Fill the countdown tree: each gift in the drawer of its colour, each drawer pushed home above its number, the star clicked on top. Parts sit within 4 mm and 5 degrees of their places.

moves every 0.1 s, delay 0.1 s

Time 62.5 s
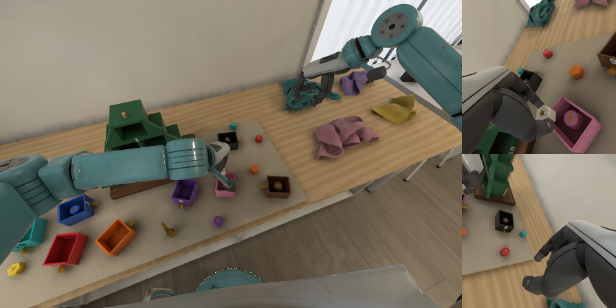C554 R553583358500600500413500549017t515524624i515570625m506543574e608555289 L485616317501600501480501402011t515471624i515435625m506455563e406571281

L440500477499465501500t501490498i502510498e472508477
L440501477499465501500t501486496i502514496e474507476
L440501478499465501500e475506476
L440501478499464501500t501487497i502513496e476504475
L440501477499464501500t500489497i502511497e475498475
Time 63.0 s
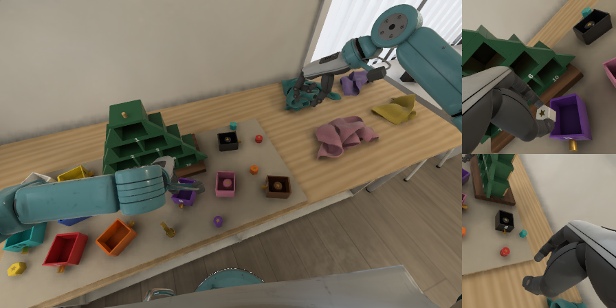C554 R553583358500600499413500549017t515524624i515570625m506543574e608555289 L456615306501600501537500407011t516471624i515435625m506455563e394574270

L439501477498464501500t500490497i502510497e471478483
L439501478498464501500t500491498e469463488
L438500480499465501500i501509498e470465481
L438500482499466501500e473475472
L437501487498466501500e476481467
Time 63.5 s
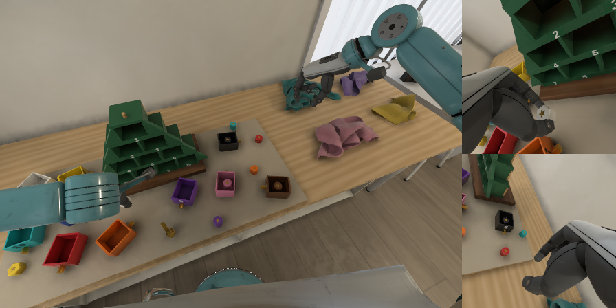C554 R553583358500600500413500549017t515524624i515570625m506543574e608555289 L424615294501600501585500448011t515471624i515435625m506455563e378563259

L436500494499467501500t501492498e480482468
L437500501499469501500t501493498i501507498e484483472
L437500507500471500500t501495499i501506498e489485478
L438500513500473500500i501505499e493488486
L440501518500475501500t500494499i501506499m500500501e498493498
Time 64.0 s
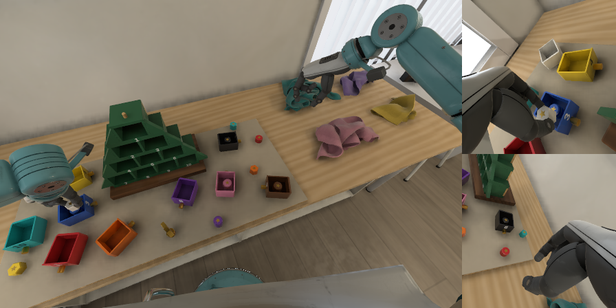C554 R553583358500600500413500549017t515524624i515570625m506543574e608555289 L386615295501600500600499509012t515472624i515435625m506455562e367552242

L442501524500477501500t500491498i501509498
L443501527500480501500
L445502528500487500500t501492498
L449503526t501493499i501507498
L458504521501499501500t501494499
